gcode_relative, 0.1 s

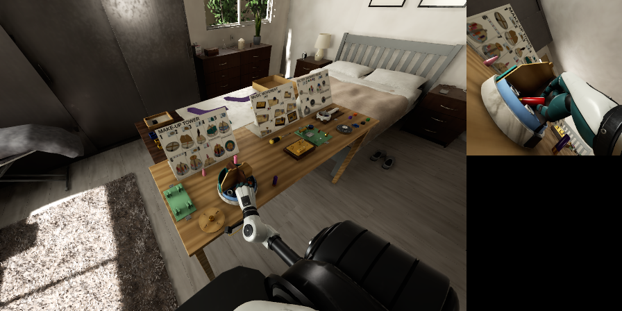R 417 -377 81, 67 -51 -54, 61 -4 79, 5, tips 14 31 124, 17 59 125, 6 44 70, -10 40 62, -21 40 56. Base. Head -34 43. Camera 36 -89 743, 61 -39 -68, -56 -83 -3

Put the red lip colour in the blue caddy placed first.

G91 G1 X-0.5 Y0.4 Z5.5 A0.0 B0.0 C0.0 S0.0
M100 (thumb) 0.3 -1.2 1.6
M100 (index) -0.7 2.0 2.0
M100 (middle) 0.0 0.1 -1.7
M100 (ring) 0.0 0.0 -2.4
